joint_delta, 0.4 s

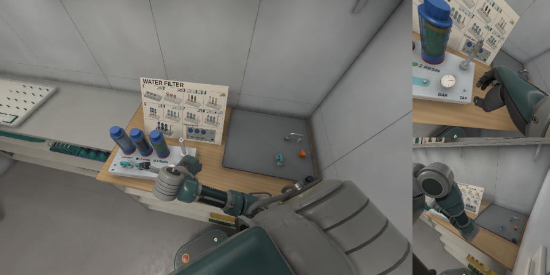R joints 5 16 -46 122 -27 -115 87, 376 -81 117, 5 0 -100, 62 -78 3, 23, tips 15 27 124, 24 65 126, 6 66 125, -10 40 66, -21 39 60. Torso joints 829. Base. Head -27 56. Camera 115 -34 738, 50 -25 -83, -45 -89 0

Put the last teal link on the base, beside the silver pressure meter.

R318474681567386547503499m500500500r500500500l500500500 B500500500 E500500
